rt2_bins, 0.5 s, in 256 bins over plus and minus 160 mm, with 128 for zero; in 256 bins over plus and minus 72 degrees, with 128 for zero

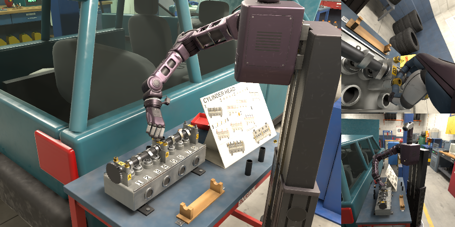R 385 -8 972, 22 21 -95, -59 80 4, 5, tips 14 24 90, 16 46 91, 5 37 57, -8 34 51, -18 34 46. Base. Camera 154 1022 1559, 15 -90 -41, -98 -17 2

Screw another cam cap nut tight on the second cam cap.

0 128 128 128 128 128 121 252 128 129 129 128 128 128 128 128 127 128 129 127 128 128 127 128 128 128
